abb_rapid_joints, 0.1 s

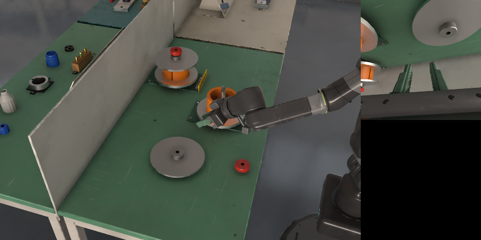R joints -24 21 89 -41 37 58, 643 109 155, 71 -11 -70, 15 99 0, 32. Torso joints 260. Base. Camera 339 1075 1033, 28 -70 -66, -93 -37 0
MoveAbsJ [-23.8,20.8,88.9,-40.6,36.6,58.5], vmax, fine, tool0;
g_MoveTo 31.7;
Set_torso [260.0];
Set_base [0.0,0.0,0.0];

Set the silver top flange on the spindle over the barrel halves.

MoveAbsJ [-25.8,23.2,90.1,-39.5,29.7,54.2], vmax, fine, tool0;
g_MoveTo 70.1;
Set_base [-0.1,0.1,0.0];
